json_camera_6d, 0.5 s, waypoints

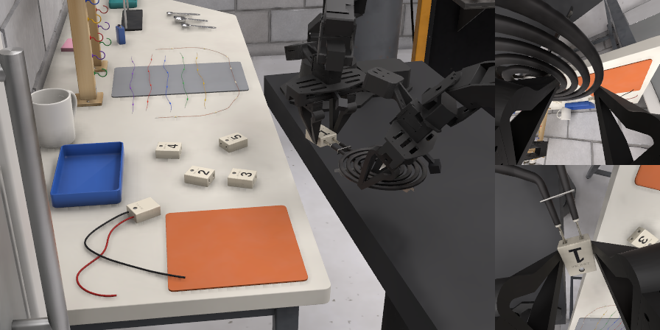R 131 -53 1227, -6 84 54, -86 23 -46, 35. L 185 18 1080, -56 59 58, -53 29 -80, 43. Camera 639, 0 -87 -49
{"right": {"position": [0.131, -0.053, 1.227], "rotation": [0.512, 0.491, -0.704, -0.856, 0.230, -0.462], "gripper": 0.035}, "left": {"position": [0.185, 0.018, 1.080], "rotation": [0.641, 0.753, -0.151, -0.527, 0.289, -0.799], "gripper": 0.043}}

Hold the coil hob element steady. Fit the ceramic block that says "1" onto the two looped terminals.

{"right": {"position": [0.137, -0.047, 1.218], "rotation": [0.576, 0.469, -0.670, -0.815, 0.267, -0.514], "gripper": 0.024}, "left": {"position": [0.188, 0.016, 1.083], "rotation": [0.644, 0.751, -0.143, -0.528, 0.303, -0.793], "gripper": 0.032}}
